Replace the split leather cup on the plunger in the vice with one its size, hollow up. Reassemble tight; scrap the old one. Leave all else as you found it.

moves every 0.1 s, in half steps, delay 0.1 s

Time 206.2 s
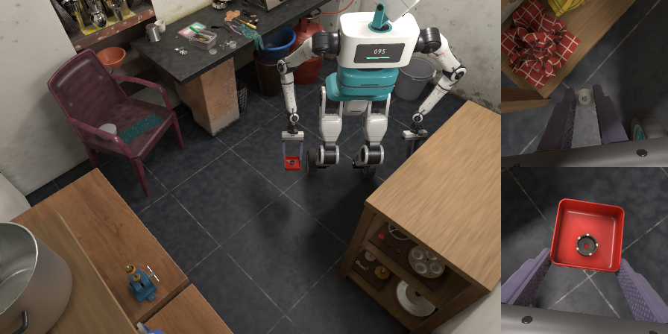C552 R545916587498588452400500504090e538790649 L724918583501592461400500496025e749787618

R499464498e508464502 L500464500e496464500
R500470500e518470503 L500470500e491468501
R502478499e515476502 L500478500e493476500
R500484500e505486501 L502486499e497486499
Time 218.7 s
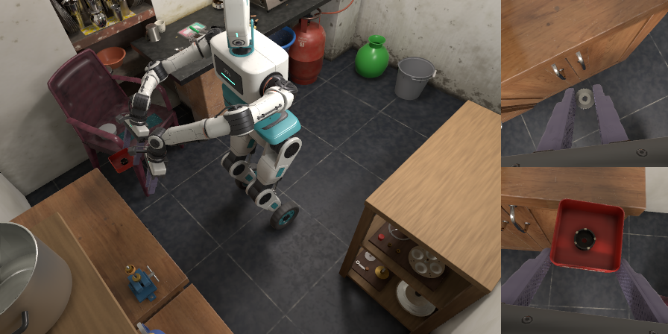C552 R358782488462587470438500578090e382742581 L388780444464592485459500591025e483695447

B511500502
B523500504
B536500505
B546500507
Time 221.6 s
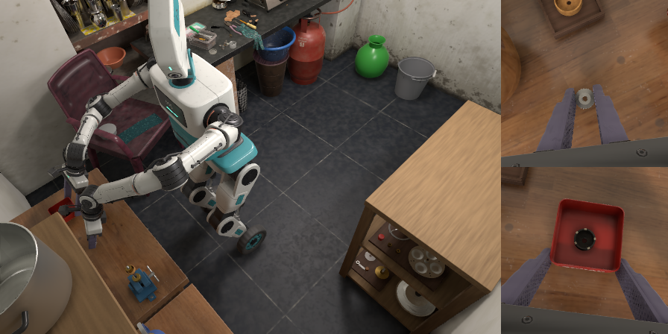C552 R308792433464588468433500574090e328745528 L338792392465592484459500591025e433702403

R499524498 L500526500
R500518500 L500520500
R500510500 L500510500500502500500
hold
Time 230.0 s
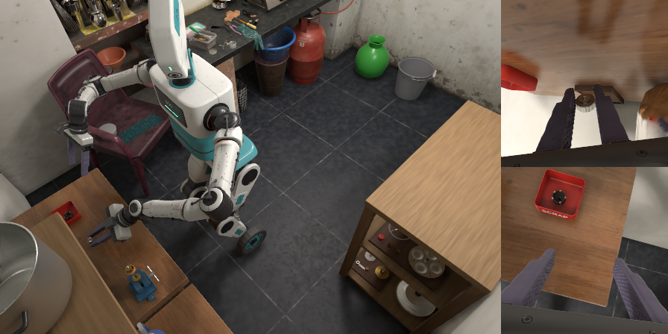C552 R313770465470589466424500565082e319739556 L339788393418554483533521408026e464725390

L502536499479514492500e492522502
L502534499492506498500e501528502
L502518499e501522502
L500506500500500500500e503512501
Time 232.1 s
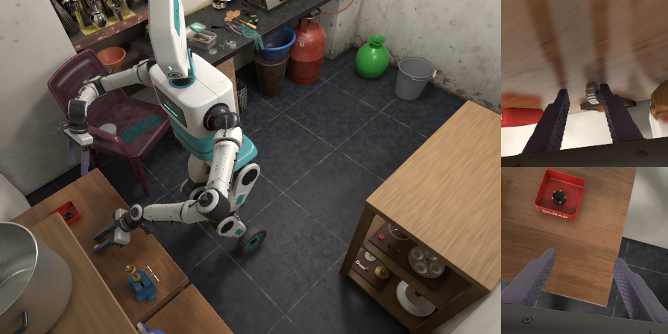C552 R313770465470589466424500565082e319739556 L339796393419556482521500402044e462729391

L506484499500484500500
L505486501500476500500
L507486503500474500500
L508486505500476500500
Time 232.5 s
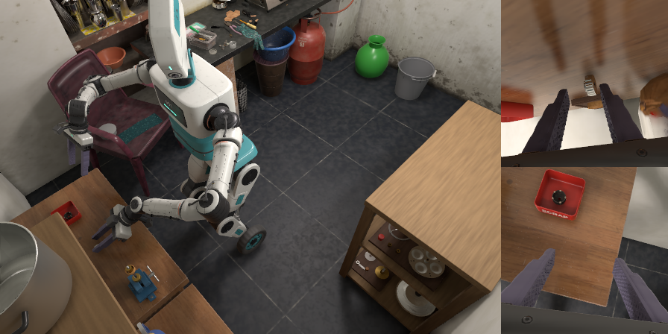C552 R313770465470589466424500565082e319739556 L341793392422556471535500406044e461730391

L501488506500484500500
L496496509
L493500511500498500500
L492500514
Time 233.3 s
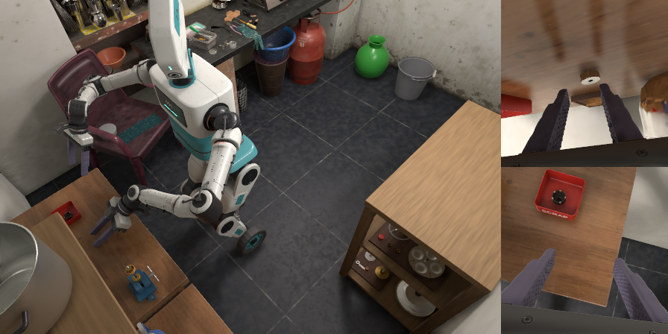C552 R313770465470589466424500565082e319739556 L339791397426556463544500410044e456732392

hold
hold
L502490499511490503503
L501482497527478507505
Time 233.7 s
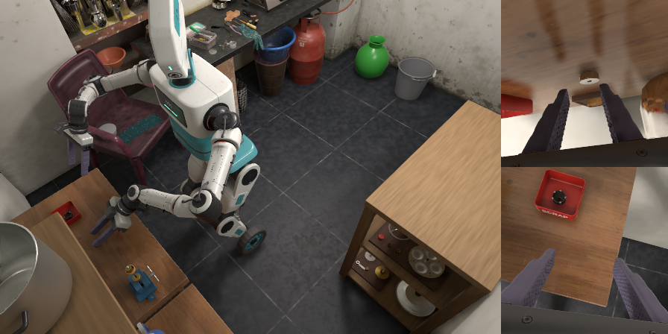C552 R313770465470589466424500565082e319739556 L339791397426556463545501411044e455732392

L501484497547462512500
L503490498563448516500
L502492499569442517500
L502494499569442517500
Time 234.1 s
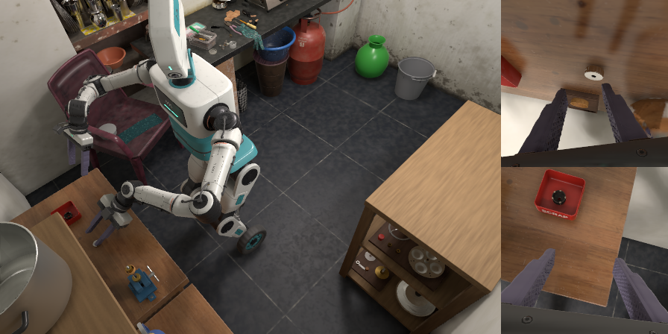C552 R313770465470589466424500565082e319739556 L340788396432563464568537437049e455733393

L502496499566438517500
L503498498563434516500
L502498499563434516500e485512506
L503498498560434515500
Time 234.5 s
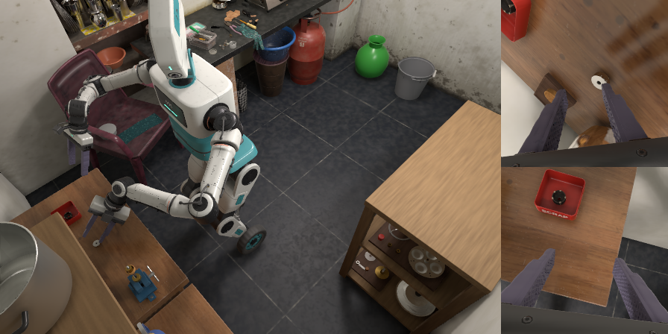C552 R313770465470589466424500565082e319739556 L340787396440573467577563499049e452738394

L503498498558430515500
L503502498557428513500
L502502499554426512500
L503504498553424511500
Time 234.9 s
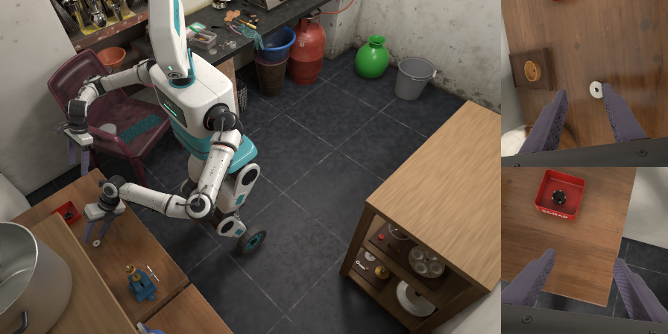C552 R313770465470589466424500565082e319739556 L341787396448581471553556563049e449741396

L503504501550424510500
L503506501547422509500
L503508498545420508500
L503510498544420507500
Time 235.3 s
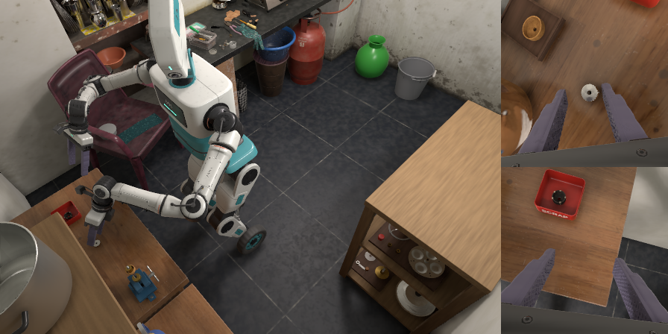C552 R313770465470589466424500565082e319739556 L342788396458588476501527596049e443744399

L503510501538426505500
L503506501531438505500
L502502499518464503500
hold
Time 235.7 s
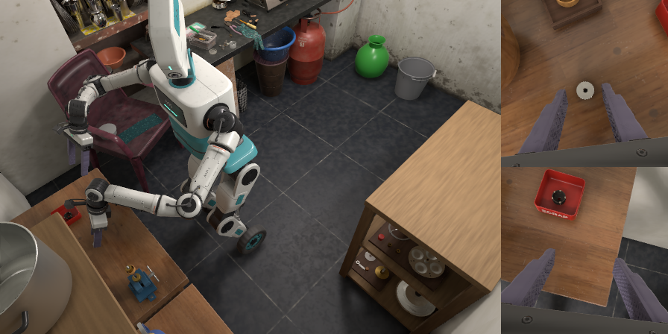C552 R313770465470589466424500565082e319739556 L342790396466592481453501588049e438747402

hold
hold
L490518494500500500490
L483534491
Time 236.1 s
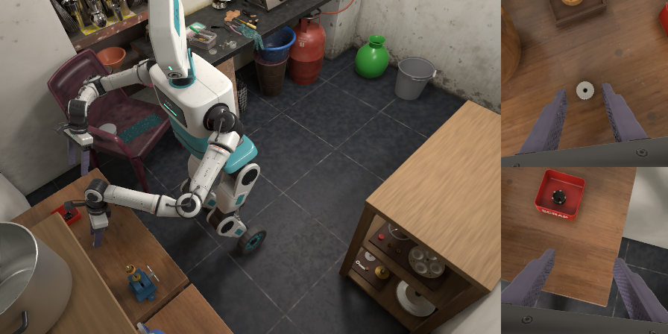C552 R313770465470589466424500565082e319739556 L342790395466592481451500587049e438747402

L487536494
L493528497
L499516498
hold
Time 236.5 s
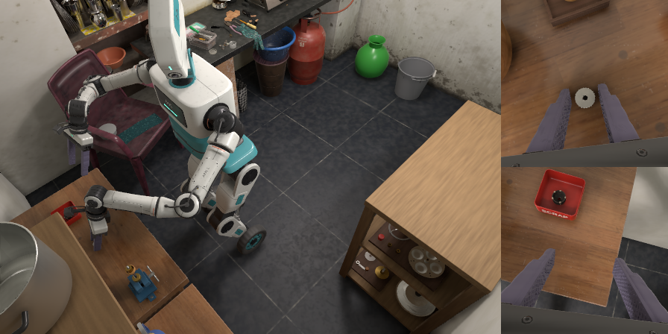C552 R313770465470589466424500565082e319739556 L340797394466592481451500587039e436749404

hold
L500500500500500500461
hold
hold
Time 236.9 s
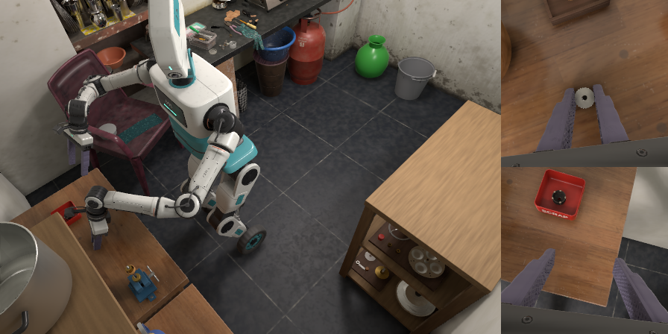C552 R313770465470589466424500565082e319739556 L340797394466592481451500587025e437749404

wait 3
L500476500
L503448498500498500500
L510420494500496500500
L515406491500494500500
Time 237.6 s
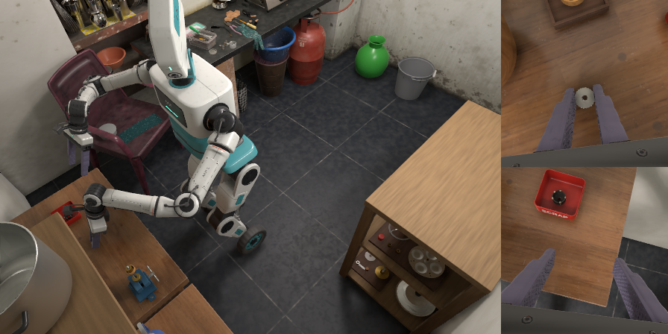C552 R313770465470589466424500565082e319739556 L340792394466592481451500587025e436747403

L519398489500492500500
L521398488499490498500
L524400486499490498500
L529402483502490499500
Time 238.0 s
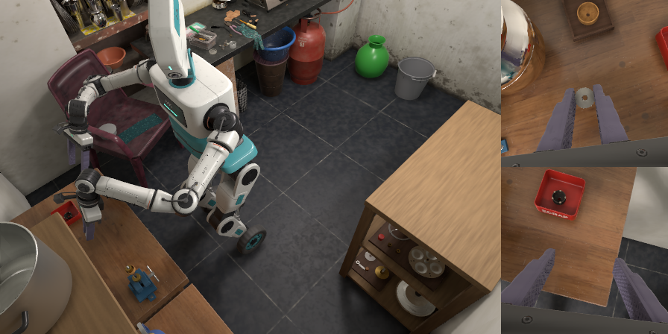C552 R313770465470589466424500565082e319739556 L344771392467592479446500584025e436737401

L542412473500488500500
L556424465500488500500e533448478
L572444457500486500500e559448470
L583464451500486500500e578456467
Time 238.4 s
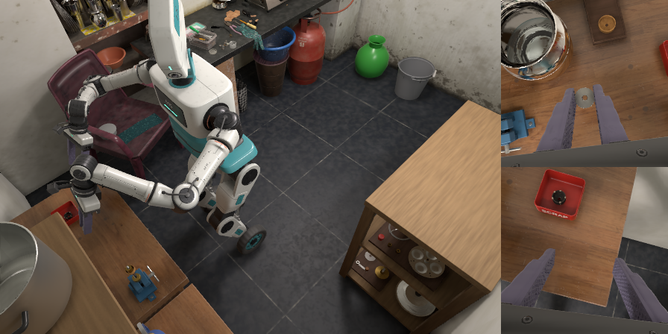C552 R313770465470589466424500565082e319739556 L353751386469592476439500579025e439727397

Re500500500 L588484448502486499500e584472473
L589494447502486499500
L591502446502486499500
L591504446499484498500
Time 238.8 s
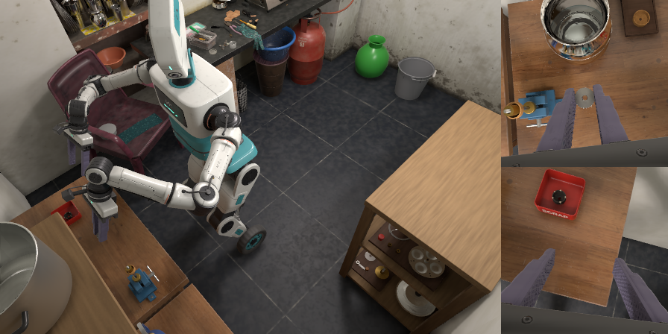C552 R313770465470589466424500565082e319739556 L372746375471592473431500572025e457720391

L589510447499480498500
L584512450500478500500
L567512460500482500500
L546508472499486498500
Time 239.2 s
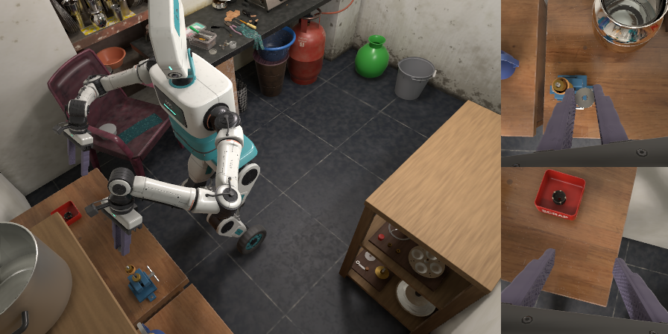C552 R313770465470589466424500565082e319739556 L391748363476592469421500562025e473722390

L524504486
hold
hold
hold
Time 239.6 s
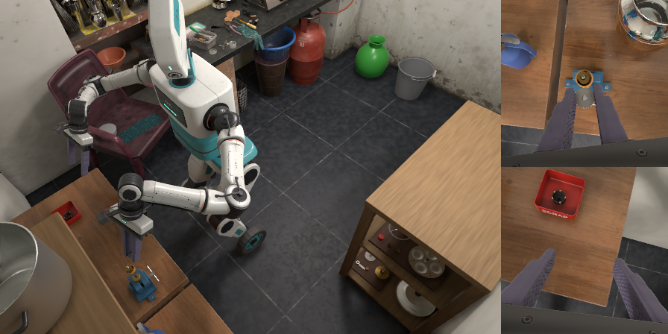C552 R313770465470589466424500565082e319739556 L398749360478592468418500557025e478723390

hold
L489504486
L481506472
L478506467
L481504472
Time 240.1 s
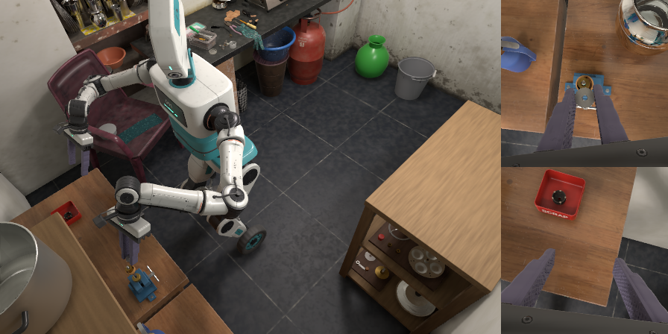C552 R313770465470589466424500565082e319739556 L395750357478592468418500557025e476723390

L490502483
hold
L500500500
hold
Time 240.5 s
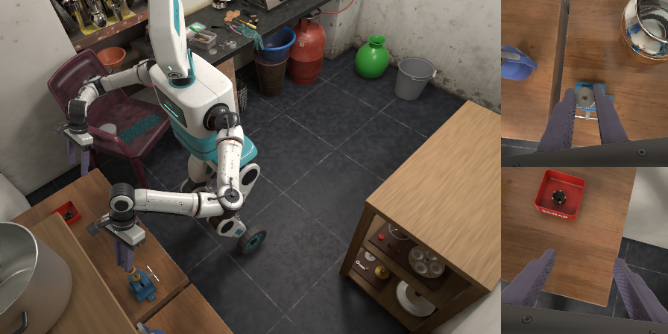C552 R313770465470589466424500565082e319739556 L393751352478592468418500557025e473723390

hold
L500506500
L500512500
L500516500
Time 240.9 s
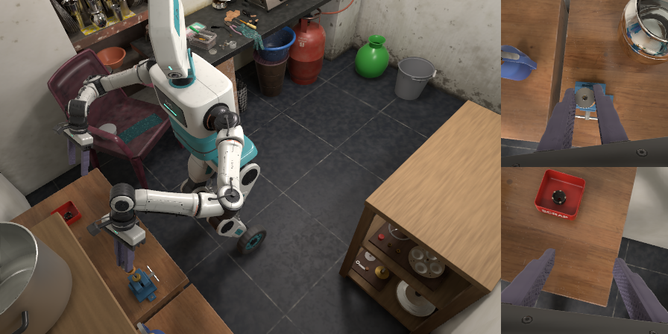C552 R313770465470589466424500565082e319739556 L393752353478592468418500557025e473723390

L500516500
L500512500501510502500
L500504500501520502500
L500502500500530500500
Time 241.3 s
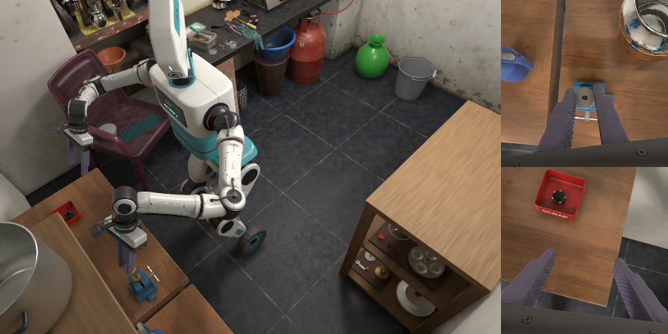C552 R313770465470589466424500565082e319739556 L393754353476592469421500561025e474724390

L500502500502536499500
L500502500500538500500
L500502500500538500500
L500502500500538500500
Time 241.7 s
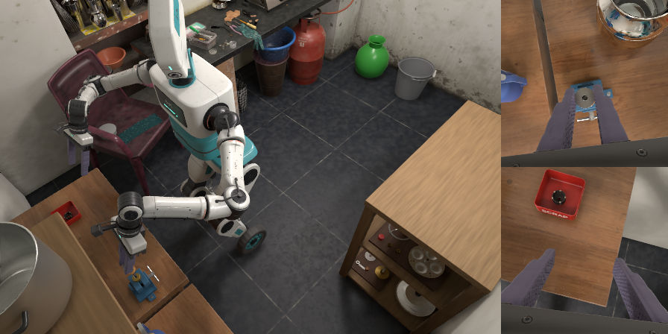C552 R313770465470589466424500565082e319739556 L393754353469592477440500580025e478725390

L500502500500536500500
L500502500500528500500
L500502500500520500500
L500502500500512500500
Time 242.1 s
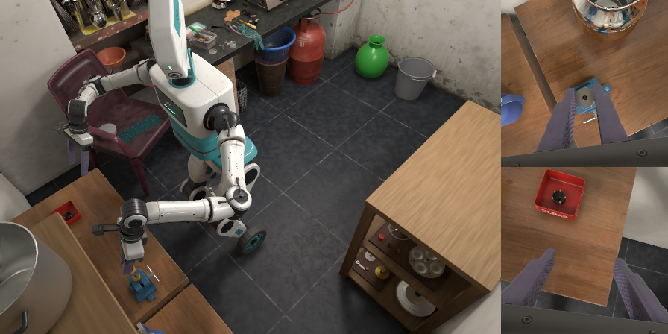C552 R313770465470589466424500565082e319739556 L392754353464592485461500592025e479725390

hold
hold
L500502500500498500513
hold
hold
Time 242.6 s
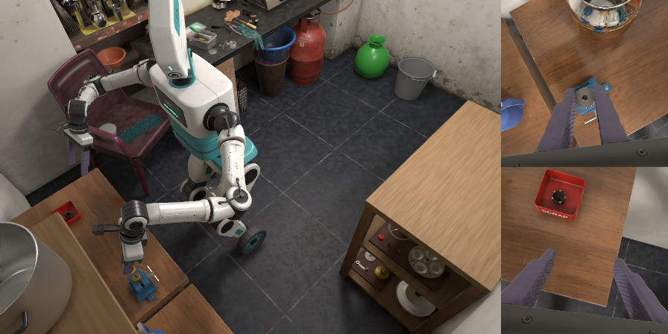C552 R313770465470589466424500565082e319739556 L392754353463592486464500593025e479725390

hold
L500502500500500500500
L500500500
L500500500502494499508
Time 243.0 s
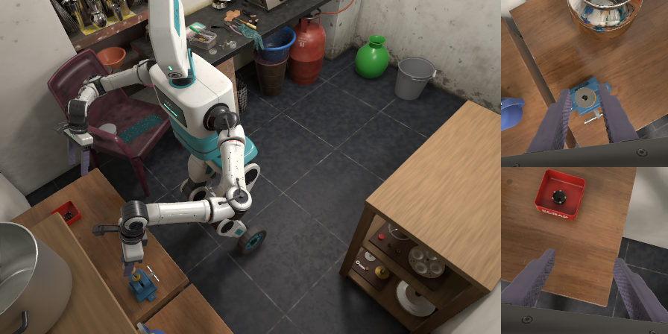C552 R313770465470589466424500565082e319739556 L392755353463592486464500593038e479725390

L501502497514468496500
L501506497526436494500
L500508500533414492500
L500508500533404490500
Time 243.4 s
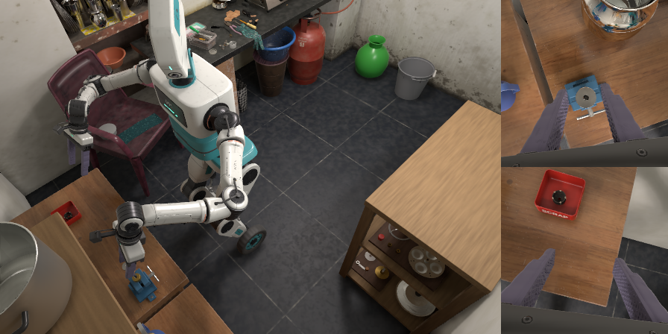C552 R313770465470589466424500565082e319739556 L393755353469594487442492581046e475724390

L502506499532400491500
L503506501527398491500
L504506502523396491500
Re500502500 L502506503520394490500e467478503
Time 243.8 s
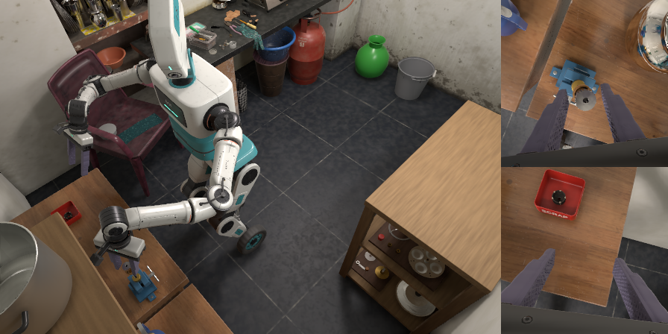C552 R313770465470589466424500565082e319739556 L393757353484598493403485517046e464722390

L501506502515394491500
L500502500514394492491e475472505
L501504502510394494500
L501502502506392494490
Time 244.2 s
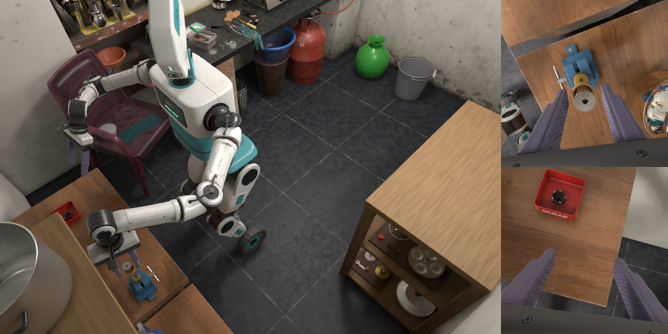C552 R313770465470589466424500565082e319739556 L393758353494600498420494441046e457718391

L501504502506392494500e487490505
L500502500505394497500
L500500500503404498500
L500500500501418497464
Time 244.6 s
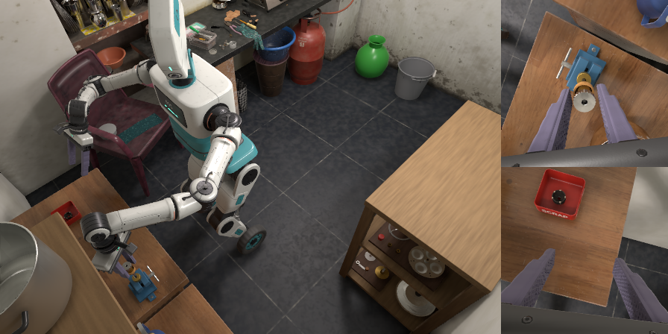C552 R313770465470589466424500565082e319739556 L394758354499600500487499401036e454715392

L500500500501450497500
hold
L500500500500498500500
L500500500500508500500
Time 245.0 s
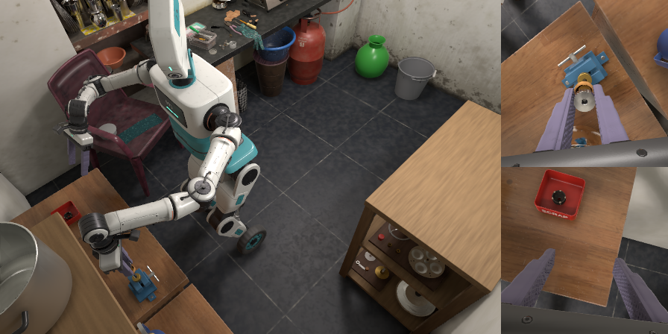C552 R313770465470589466424500565082e319739556 L394758354500600500526500404026e453715392

L500500500500550500500
L500500500500594500500
L500500500500614500500
L500500500500618500500
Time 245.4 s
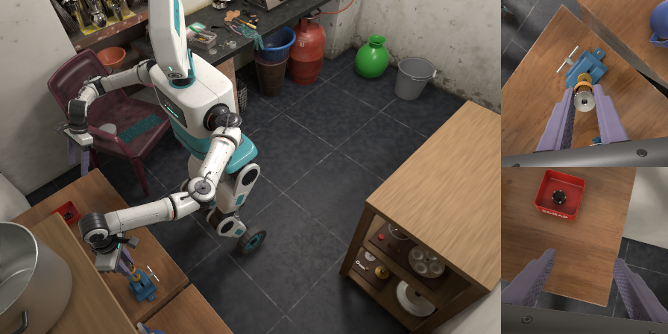C552 R313770465470589466424500565082e319739556 L394758354500600500491500400026e453715392

L500500500501618502500
L500502500501618502500
L500502500500618500500
L500502500500618500500
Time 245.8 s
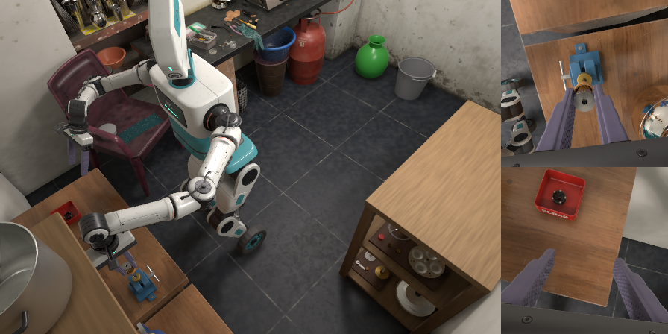C552 R313770465470589466424500565082e319739556 L394758354500600500417500444026e454715392

L500502500500618500500
L500502500500618500500
L500502500500618500500
L500502500500618500500
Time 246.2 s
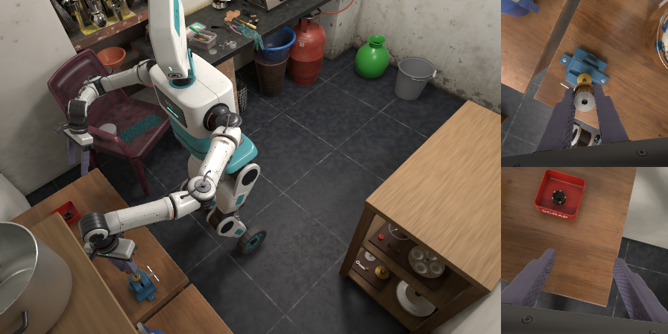C552 R313770465470589466424500565082e319739556 L394758354500600500404500529026e454714392

L500502500500618500500
L500502500500618500500
L500502500500618500500
L500502500500618500500
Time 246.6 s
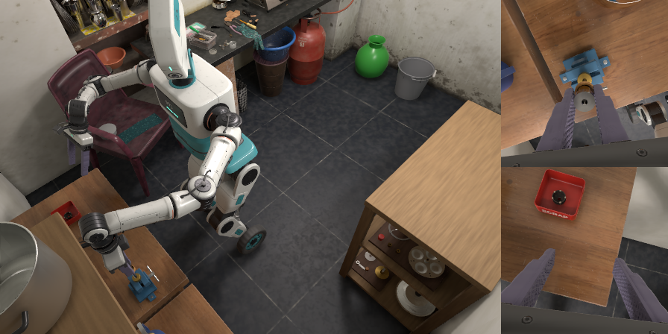C552 R313770465470589466424500565082e319739556 L394759354500600500462500593026e454713392

L500502500500618500500
L502502499500618500500
L502502499502618499500
L500502500502618499500
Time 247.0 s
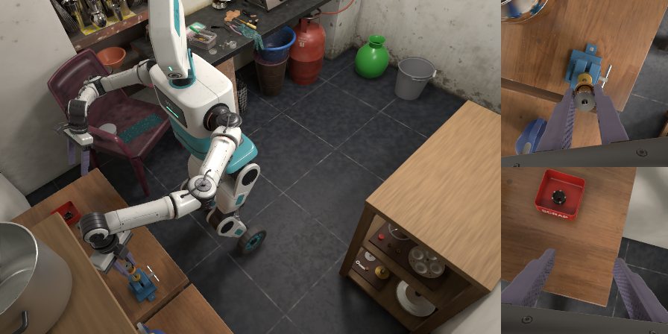C552 R313770465470589466424500565082e319739556 L394759354500600500548500588026e454713392

L500502500500618500500
L500502500500618500500
L502502499500618500500
L502502499500616500500
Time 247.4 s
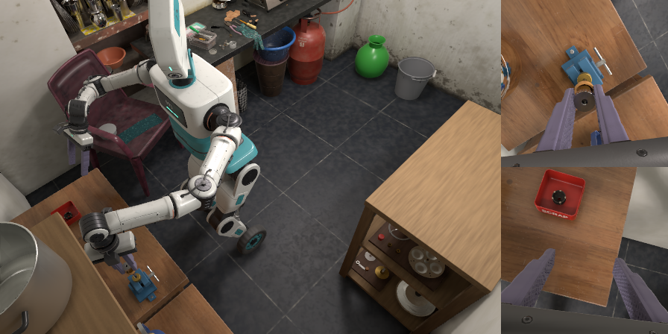C552 R313770465470589466424500565082e319739556 L394759354500600500598500519026e454713392

L500502500500616500500
L500502500500610500500
L500502500500570500500
hold
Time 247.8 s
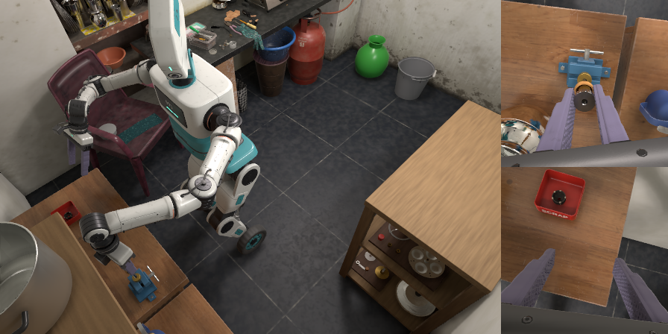C552 R313770465470589466424500565082e319739556 L394759354500600500578500438026e455712392

L500500500500504500500
hold
hold
L500500500500500500510
hold
